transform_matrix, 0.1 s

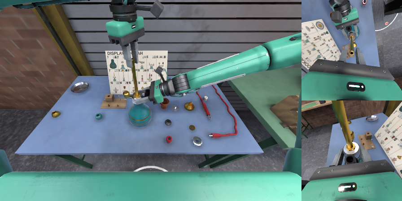R 479 59 185, 5 90 -42, 100 -6 0, 53. L 479 65 367, -1 -2 -100, -86 50 -1, 26. Base. Head 0 48. Camera 132 -1 544, 67 0 -74, 0 -100 0
right matrix: 0.025 0.998 0.053 0.479 0.421 -0.059 0.905 0.059 0.907 0.000 -0.422 0.185; gripper: 0.053
left matrix: -0.505 -0.863 -0.005 0.479 -0.863 0.505 -0.021 0.065 0.021 -0.006 -1.000 0.367; gripper: 0.026
base: 0.000 0.000 0.000
head: -0.001 0.838

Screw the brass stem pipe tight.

right matrix: 0.034 0.998 0.048 0.478 0.444 -0.058 0.894 0.058 0.895 -0.010 -0.445 0.176; gripper: 0.044
left matrix: -0.049 -0.999 -0.005 0.479 -0.999 0.049 -0.021 0.064 0.022 0.004 -1.000 0.367
